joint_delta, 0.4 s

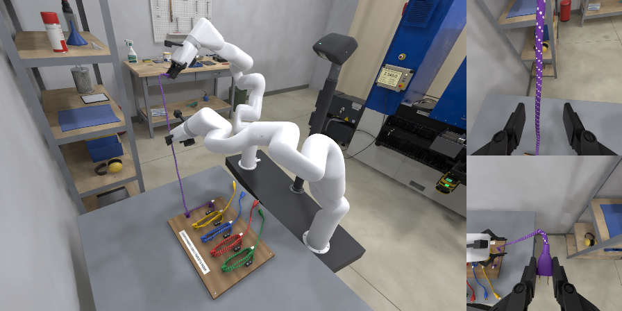R joints -121 34 140 88 -26 75 2, 512 -392 563, 67 12 -73, 18 -98 0, 23. L joints 9 25 41 87 3 30 -39, 572 -182 323, 32 -66 -68, -95 -27 -18, 56. Camera 770 697 858, -41 -72 -56, -89 45 8

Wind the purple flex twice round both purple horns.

R498502503503498497502477 L547531477435468521532500
